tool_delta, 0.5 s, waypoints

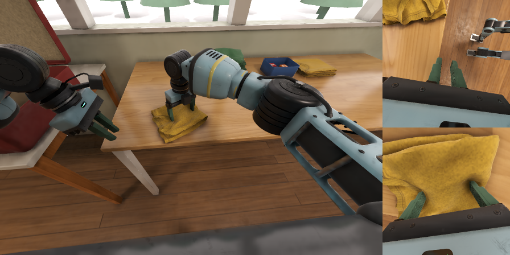R -39 389 410, 0 100 0, 80 0 60, 98. L -235 301 231, 34 94 3, 8 0 -100, 20. Base. Head -5 50. Camera 413, 0 77 64, 100 0 0

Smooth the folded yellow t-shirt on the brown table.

R503502501500500468503 L500500500
